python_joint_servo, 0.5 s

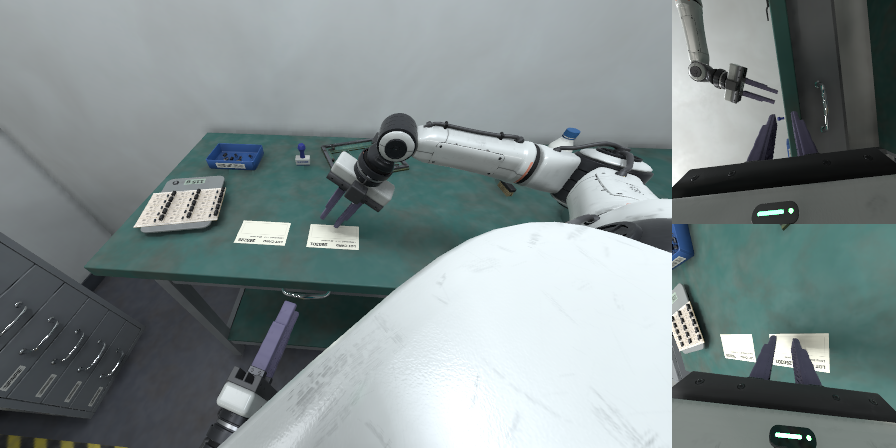R joints 20 75 -23 122 73 -69 -82, 453 -318 41, 40 22 -89, -78 -43 -46, 28. L joints -3 26 -56 110 10 3 91, 338 -112 0, 52 -86 0, 0 0 -100, 28. Torso joints 397. Camera 130 -52 466, 52 -45 -73, -65 -76 0
right.servo_j([0.358, 1.305, -0.402, 2.121, 1.279, -1.200, -1.433])
right.gripper.move(0.028)
left.servo_j([-0.049, 0.454, -0.984, 1.928, 0.180, 0.057, 1.592])
left.gripper.move(0.028)
torso.move(0.397)

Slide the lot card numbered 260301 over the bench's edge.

right.servo_j([0.339, 1.299, -0.413, 2.112, 1.259, -1.176, -1.438])
left.servo_j([-0.047, 0.457, -0.984, 1.933, 0.182, 0.050, 1.594])
